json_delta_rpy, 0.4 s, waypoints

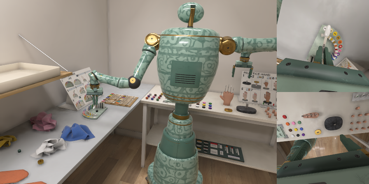R 319 -439 292, 0 0 -100, 0 -100 0, 110. L -115 625 99, 0 2 -100, -25 97 2, 7. Base. Camera -1342 18 654, 92 21 -32, 23 -97 2

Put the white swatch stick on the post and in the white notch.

{"right": {"position": {"x": 0.2, "y": 0.1, "z": 0.0}}, "left": {"position": {"x": 0.0, "y": 1.1, "z": -29.9}}}
